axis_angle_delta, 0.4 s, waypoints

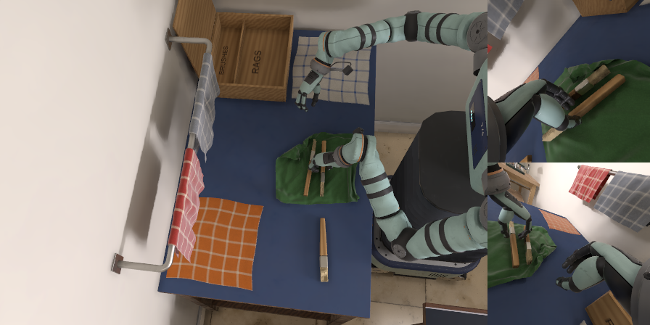R 514 -162 90, -7 34 -94, 75 64 17, 18, tips 13 24 105, 18 55 105, 4 55 105. L 457 20 27, -1 0 -100, -100 -8 1, 21, tips 12 -22 105, 17 -56 105, 3 -56 105. Base. Camera 519 560 1364, 13 -37 -92, -99 -12 -9

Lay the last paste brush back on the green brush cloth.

right position: 0.0 0.0 0.0; gripper: 1.8; thumb: 0.0 0.0 0.0; index: -0.1 0.0 0.0; middle: 0.0 0.0 0.0
left position: 0.0 -0.1 2.4; rotation: 0.78 -0.62 -0.05 0.1; gripper: 2.2; thumb: 0.0 0.0 0.0; index: 0.0 0.0 0.0; middle: 0.0 0.0 0.0
base: 0.0 0.0 0.0
